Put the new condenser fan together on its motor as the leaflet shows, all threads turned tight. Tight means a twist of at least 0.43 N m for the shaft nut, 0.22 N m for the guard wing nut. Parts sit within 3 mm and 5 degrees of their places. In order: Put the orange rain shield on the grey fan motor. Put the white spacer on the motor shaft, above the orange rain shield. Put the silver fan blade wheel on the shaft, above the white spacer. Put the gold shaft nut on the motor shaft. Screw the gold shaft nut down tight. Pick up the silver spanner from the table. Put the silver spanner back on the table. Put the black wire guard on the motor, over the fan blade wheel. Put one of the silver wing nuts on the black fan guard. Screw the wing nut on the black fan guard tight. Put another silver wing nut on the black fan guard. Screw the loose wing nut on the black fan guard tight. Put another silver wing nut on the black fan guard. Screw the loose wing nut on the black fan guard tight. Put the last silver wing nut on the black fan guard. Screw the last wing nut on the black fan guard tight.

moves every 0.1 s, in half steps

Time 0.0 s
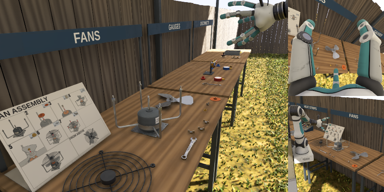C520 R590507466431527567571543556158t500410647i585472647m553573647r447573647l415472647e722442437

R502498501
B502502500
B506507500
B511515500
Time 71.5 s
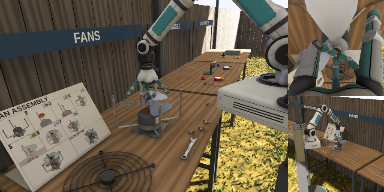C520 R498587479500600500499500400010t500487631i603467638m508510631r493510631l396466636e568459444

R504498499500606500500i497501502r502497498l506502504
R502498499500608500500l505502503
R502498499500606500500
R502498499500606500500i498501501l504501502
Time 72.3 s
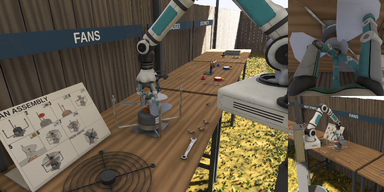C520 R498587479500600500400500500010t500488631i597469642m508511631r493511631l407470644e568459444

R502498501500606500500
R502498501502606501500i497501501r502496498l502500501
R504498499502606501500
R502498499499606502500i497501502m496496497
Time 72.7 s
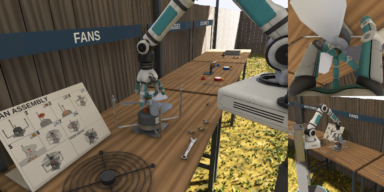C520 R498587479500600500429500570009t500488631i592470644m508510632r493511631l410471645e568459444

R504498501499606502500i497501501
R504498501500606500500
R502498499500606500500
R502500499500606500500
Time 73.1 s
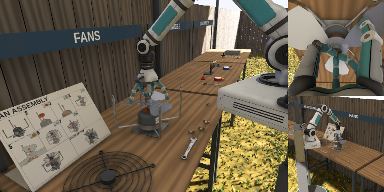C520 R498587479500600500499500600009t500488632i589471645m508510632r493510631l411471645e568459444

R502500499500606500500
R504500499500606500500
R504500501500608500500
R504500501500608500500
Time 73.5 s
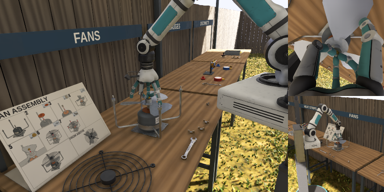C520 R498587479500600500570500572009t500488632i589471645m508510632r493510631l411471645e568459444

R504500499500606500500
R504500499500606500500
R504498499500606500500
R504498499500590500500t500503498m497498498r501499499
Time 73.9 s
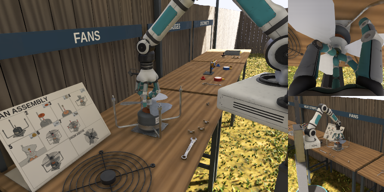C520 R497587479500600500600500502009t500487632i589471645m508510632r493510631l411471645e568459444

R504500499500556500500t500501500m499500500r501500500
R504500499500526500500t500499500m500501500r500501500
Rm501501500r499501500
Rt500498500r499501500
